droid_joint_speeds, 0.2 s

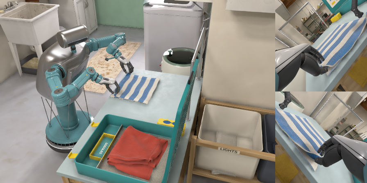R joints 119 53 -88 140 45 -77 78, 552 -135 839, 28 7 -96, 93 24 29, 17, tips 15 30 124, 21 63 125, 4 63 125. L joints 110 52 -78 140 45 -81 74, 551 134 838, 28 -7 -96, -93 24 -28, 23, tips 15 -28 124, 21 -65 125, 4 -66 125. Torso joints 69. Base. Camera 1224 -1502 1893, -28 77 -57, 95 32 -4

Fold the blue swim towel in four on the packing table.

[0.17, 0.00, 0.14, -0.09, 0.48, 0.00, -0.22, 0.71, 0.000, -0.023, -0.001, -0.003, 0.022, -0.003, -0.001, 0.020, -0.003, 0.17, -0.02, 0.14, -0.10, 0.49, -0.03, -0.19, 0.67, -0.004, 0.013, -0.001, 0.001, -0.013, 0.000, 0.000, -0.012, -0.001, 0.000, 0.000, 0.000, 0.00]
